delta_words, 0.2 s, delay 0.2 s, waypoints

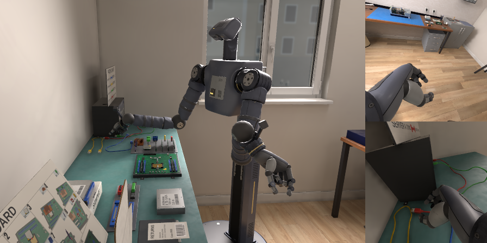R -452 525 1748, -73 67 12, 16 1 99, 17, tips 15 25 124, 15 69 125, 6 43 74, -10 40 66, -21 39 60. L 305 407 767, -2 70 -72, -97 -19 -16, 17, tips 15 -24 124, 15 -69 125, 6 -43 74, -9 -40 65, -22 -39 59. Base. Camera 577, 0 25 97, 100 -1 0

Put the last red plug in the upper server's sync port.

R left 5 down 3 away 2 open 1t500500500i500499500m500501500r500500500l501500498 L right 0 ccw 1 open 1t500500500i500500500m500500499r500500499l500500500 B500500499
